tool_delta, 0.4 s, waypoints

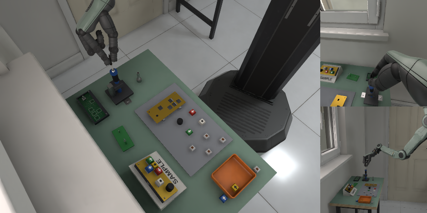R -156 512 436, 27 83 -48, -87 -1 -50, 0, tips 19 43 148, 22 63 151, 8 53 85, -13 48 75. Camera 1492, -1 88 48, 100 2 0

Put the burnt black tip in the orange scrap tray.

R518497482500500500500t501505499i501495499m500500497r500501497
